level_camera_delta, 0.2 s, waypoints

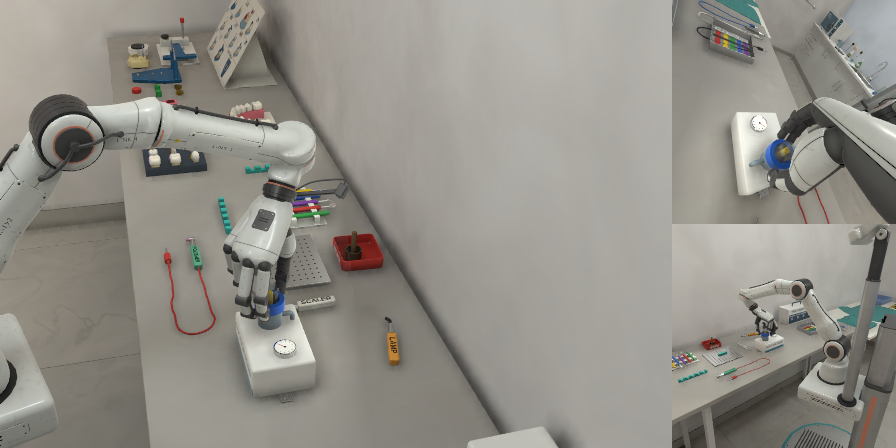R -96 902 1187, 0 100 1, -42 1 -91, 62, tips 21 25 177, 34 108 178, 9 108 178, -14 58 89, -31 56 79. Base. Camera 1028, 2 52 85, 100 -3 0

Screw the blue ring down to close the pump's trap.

R500500500499447499499t500500500i500500500m500501500r500499502l500500501 B500500500
